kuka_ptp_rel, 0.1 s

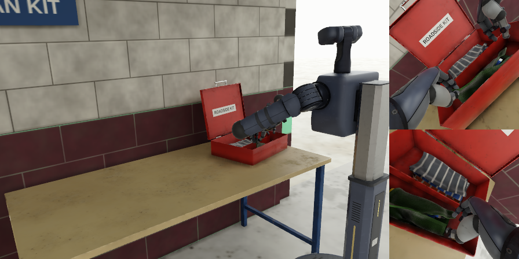R joints 55 28 -54 79 51 -82 33, 608 -152 129, -32 4 -95, 94 12 -32, 17, tips 15 24 124, 15 69 125, 7 44 74, -10 40 66, -21 39 60. L joints 56 31 -85 113 8 -81 83, 528 50 127, 25 -1 -97, -97 5 -25, 0, tips 16 -44 122, 20 -58 125, 4 -56 124, -13 -53 122, -28 -54 109. Torso joints 783. Base. Camera -775 1375 697, 80 -54 -25, -56 -82 -4

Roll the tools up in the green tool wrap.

R: PTP_REL {A1 0.02, A2 -0.38, A3 -0.10, A4 -0.43, A5 -0.86, A6 -1.25, A7 2.67}
